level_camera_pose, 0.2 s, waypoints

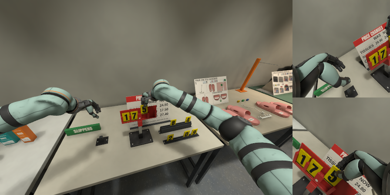R -14 343 480, -23 97 9, -31 -16 94, 1, tips 12 31 105, 20 45 105, 6 43 106. L -247 326 381, 31 94 15, 25 7 -97, 26, tips 13 -20 105, 20 -59 105, 5 -58 105. Base. Camera 628, 0 52 86, 100 0 0
R496586370477597509469484594001t500500500i500500500m500500500 L438581345531594515525507403026t500500500i500500500m500500500 B500500500

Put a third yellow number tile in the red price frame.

R496586370477597509469484594003t500501500i500503500m501503500 L438581345531594515525507404026
